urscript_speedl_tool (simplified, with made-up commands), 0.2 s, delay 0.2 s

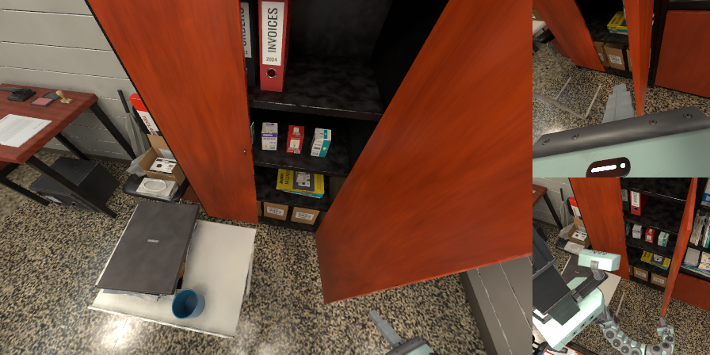R 346 769 5, -27 58 77, 94 -3 35, 0. Base. Camera 1056, 0 81 58, 100 0 0

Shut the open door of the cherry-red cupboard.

speedl(in_tool([0.069, 0.119, 0.118, 0.04, -0.02, -0.02]), a=5)
rq_move(254)
set_base([0.000, 0.000, 0.00])
